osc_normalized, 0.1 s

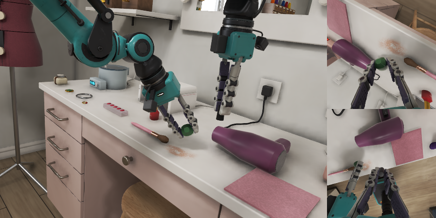R 770 -143 165, 0 0 -100, -48 -88 0, 15. L 783 -37 66, 56 -25 -79, -44 72 -54, 33. Camera 266 -445 319, 68 66 -30, 72 -69 11

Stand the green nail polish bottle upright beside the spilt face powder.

[0.000, 0.000, 0.000, 0.000, 0.000, 0.000, 1.00, -0.014, 0.016, 0.000, -0.153, 0.074, 0.141, 0.58]
